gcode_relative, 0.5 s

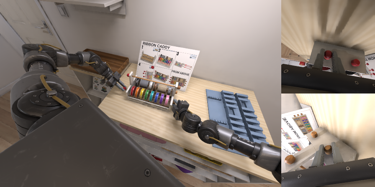R 559 135 53, 63 62 -46, -47 -17 -87, 21. L 435 485 54, 24 -67 -71, 94 34 0, 21. Base. Head 40 50. Camera 109 50 624, 49 41 -77, 64 -77 0

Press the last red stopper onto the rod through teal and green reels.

T1 G91 G1 X-0.4 Y2.5 Z-0.4 A0.0 B0.0 C0.0 S11.7
T2 G91 G1 X5.6 Y-19.9 Z1.2 A0.0 B0.0 C0.0 S12.0
